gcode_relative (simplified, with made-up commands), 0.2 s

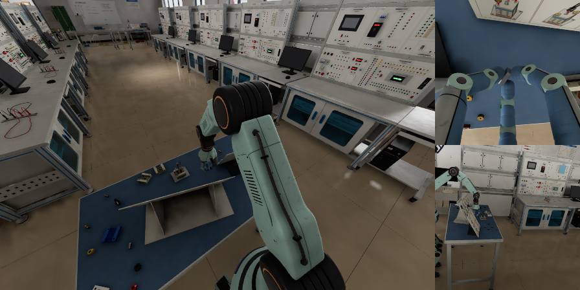R 499 -83 103, 0 0 -100, 63 78 -1, 9, tips 0 -13 147, 12 7 147, -10 7 146. Base. Camera 41 164 748, 61 -41 -68, -56 -83 0

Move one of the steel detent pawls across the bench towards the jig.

G91 G1 X40.8 Y12.2 Z-31.3 A-0.2 B0.0 C-4.5 S0.0
